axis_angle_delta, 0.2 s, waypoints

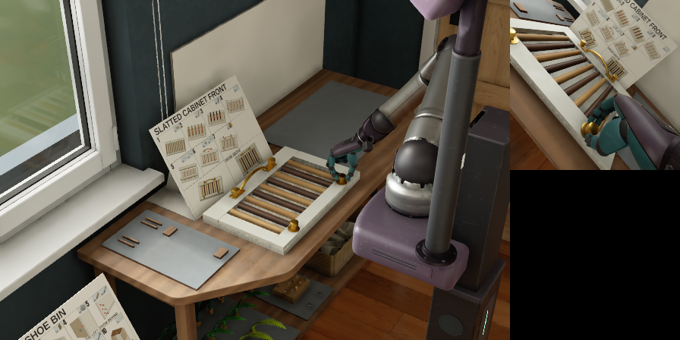R 422 -321 56, 0 0 -100, 96 28 0, 18, tips 15 28 124, 24 60 125, 7 62 125, -10 40 62, -21 40 56. Base. Camera -481 1453 1382, 47 -69 -55, -83 -56 -1

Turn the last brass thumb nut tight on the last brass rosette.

position: -0.1 -0.1 0.0; rotation: -0.01 -0.01 -1.00 36.0; gripper: 0.3; thumb: 0.1 1.3 -0.3; index: -0.1 -0.6 -0.2; middle: 0.0 -0.3 -0.1; ring: 0.0 0.0 -0.2; little: 0.0 0.0 -0.1
base: 0.0 0.0 0.0
